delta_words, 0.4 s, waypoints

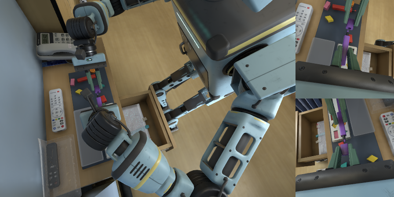R -133 522 305, 21 74 -63, -95 -1 -32, 20. L -105 522 217, -22 76 61, 95 1 33, 15. Base. Camera 721, 12 88 45, 99 -14 0

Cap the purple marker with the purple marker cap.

R left 1 near 2 tipaway 0 close 20 L right 1 up 1 away 1 close 15 B500500500
